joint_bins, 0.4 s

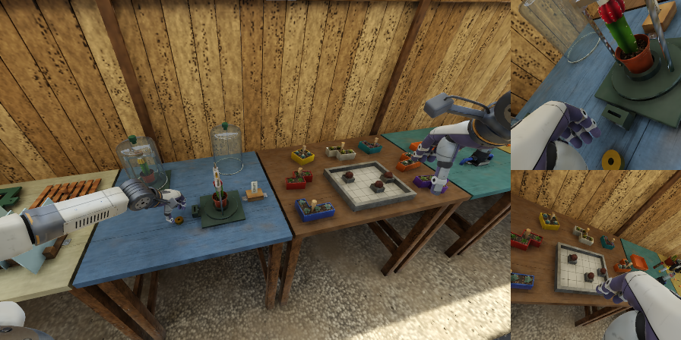R joints 80 46 -51 106 -119 98 -134, 581 -228 384, 0 0 -100, 100 0 0, 96, tips 15 -12 123, 21 106 124, 4 106 125, -13 107 122, -28 104 102. L joints 34 74 -55 93 56 -37 30, 540 462 52, 0 0 -100, -100 -2 0, 52, tips 15 -13 124, 21 -80 125, 3 -80 126, -13 -81 122, -28 -83 109. Torso joints 760. Base. Camera 132 26 664, 75 23 -61, 29 -96 0

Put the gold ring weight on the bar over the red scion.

128 128 128 128 128 128 128 255 128 128 128 128 128 128 128 128 128 128 128 128 128 128 128 127 128 128 127 128 129 128 139 128 128 128 128 128 128 128 128 128 128 128 128 128 128 128 128 128 128 128
